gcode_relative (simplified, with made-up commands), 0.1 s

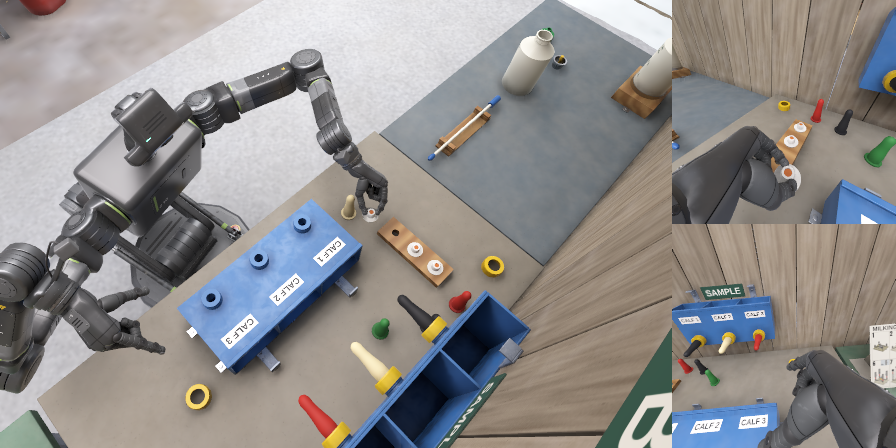R 438 -322 354, 38 52 -77, 81 -59 0, 72, tips 15 -12 123, 15 106 124, 6 44 75, -10 40 67, -21 39 60. L 646 211 127, 33 -55 -77, -86 -51 -1, 9, tips 15 -30 124, 15 -63 125, 6 -45 63, -10 -41 57, -22 -41 51. Base. Camera 798 -343 1150, -19 41 -89, 87 49 4

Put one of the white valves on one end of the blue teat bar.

T1 G91 G1 X0.0 Y0.0 Z0.0 A0.0 B0.0 C0.0 S71.6
T2 G91 G1 X-21.4 Y-9.4 Z6.8 A0.1 B-0.1 C-2.5 S0.0
T2 M100 (ring) -0.9 -0.7 -0.8
T2 M100 (little) -0.6 -1.6 -1.4
